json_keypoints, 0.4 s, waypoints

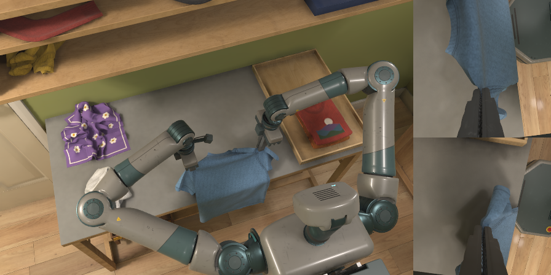R 462 -25 940, -1 9 -100, -100 -1 1, 3. L 462 255 941, -1 -9 -100, -100 0 1, 2. Base. Camera -106 368 2191, 47 -14 -87, -30 -95 -1
{"right": {"points": [462.9, -34.8, 1059.9, 473.3, -24.5, 940.3, 450.1, -24.6, 940.5]}, "left": {"points": [463.1, 266.7, 1060.0, 450.7, 255.3, 940.7, 472.8, 255.4, 940.4]}, "base": [0.0, 0.0, 0.000]}

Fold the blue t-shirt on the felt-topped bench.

{"right": {"points": [534.4, -34.4, 1029.7, 546.4, -23.5, 910.3, 524.7, -23.6, 910.1]}, "left": {"points": [529.1, 265.9, 1030.3, 524.7, 255.3, 910.3, 545.7, 255.4, 911.4]}, "base": [0.0, -0.2, 0.000]}
